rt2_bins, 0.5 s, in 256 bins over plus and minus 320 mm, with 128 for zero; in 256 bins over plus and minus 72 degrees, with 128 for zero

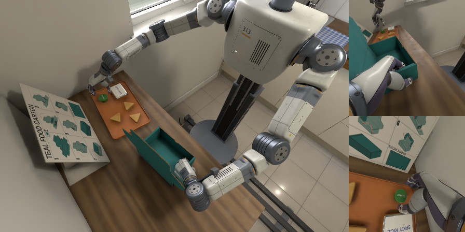R 620 -502 961, 0 0 -100, 86 -51 0, 66, tips 15 7 125, 21 87 126, 4 88 125, -12 88 122, -28 90 109. L 534 107 912, -44 -7 -89, 1 100 -8, 4, tips 18 -39 123, 21 -59 125, 4 -58 124, -12 -57 121, -28 -56 109. Base. Camera 779 218 1724, -39 -37 -84, -74 68 4

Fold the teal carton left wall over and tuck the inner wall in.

0 128 128 128 128 128 128 80 128 128 128 128 128 128 128 128 128 128 128 128 128 128 128 128 128 128 128 128 128 254 128 128 128 128 128 128 128 128 128 128 128 128 128 128 128 128 128 128
